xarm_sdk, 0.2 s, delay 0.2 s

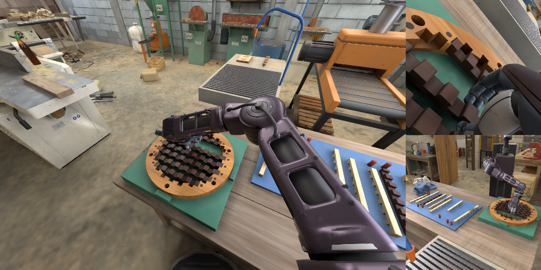R 549 58 58, -4 -7 -100, 91 -42 -1, 21, tips 13 22 104, 20 56 105, 5 56 105, -8 36 47, -18 35 43. Base. Camera 134 0 536, 71 1 -70, 2 -100 0
arm.set_servo_cartesian([549.2, 57.7, 58.4, -179.5, 4.8, 65.2])
arm.set_gripper_position(226)
arm.move_thumb(12.5, 21.9, 103.7)
arm.move_index(19.8, 56.0, 104.9)
arm.move_middle(5.4, 55.8, 104.8)
arm.move_ring(-8.4, 36.1, 46.9)
arm.move_little(-18.2, 35.0, 42.9)
base.move(0.0, 0.0, 0.0)

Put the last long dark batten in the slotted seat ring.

arm.set_servo_cartesian([554.5, 32.9, 83.1, -179.3, 4.8, 64.5])
arm.set_gripper_position(284)
arm.move_thumb(12.6, 18.6, 104.3)
arm.move_index(19.8, 57.7, 104.9)
arm.move_middle(5.4, 57.3, 104.8)
arm.move_ring(-8.7, 35.6, 46.5)
arm.move_little(-17.7, 34.2, 43.5)
